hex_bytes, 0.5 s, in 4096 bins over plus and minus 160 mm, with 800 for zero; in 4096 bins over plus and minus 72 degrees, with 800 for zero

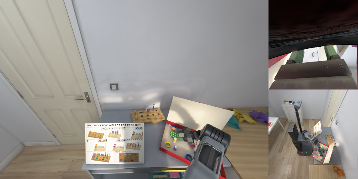R 397 776 466, -81 50 31, -36 0 -93, 63. Base. Camera 808, 0 53 85, 100 0 0

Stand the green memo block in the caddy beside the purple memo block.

80F7FE806800800800622800800800
